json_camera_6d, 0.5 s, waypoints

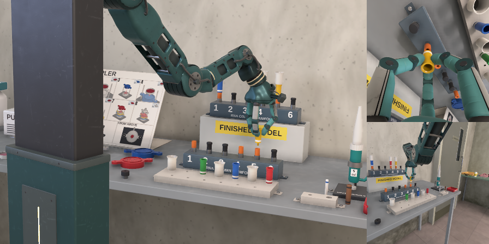R 237 29 1930, -3 98 20, -99 0 -15, 13, tips 0 -15 151, 12 7 152, -13 7 152. Base. Camera 551, 3 -98 -20
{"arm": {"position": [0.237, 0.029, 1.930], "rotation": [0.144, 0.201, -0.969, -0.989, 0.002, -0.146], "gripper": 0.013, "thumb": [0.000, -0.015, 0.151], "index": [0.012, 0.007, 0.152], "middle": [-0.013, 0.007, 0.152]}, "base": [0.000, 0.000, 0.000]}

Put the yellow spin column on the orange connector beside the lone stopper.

{"arm": {"position": [0.237, 0.042, 1.933], "rotation": [0.143, 0.202, -0.969, -0.989, 0.004, -0.145], "gripper": 0.001, "thumb": [0.000, 0.000, 0.143], "index": [-0.008, -0.005, 0.138], "middle": [0.006, -0.005, 0.139]}, "base": [0.000, 0.000, 0.000]}
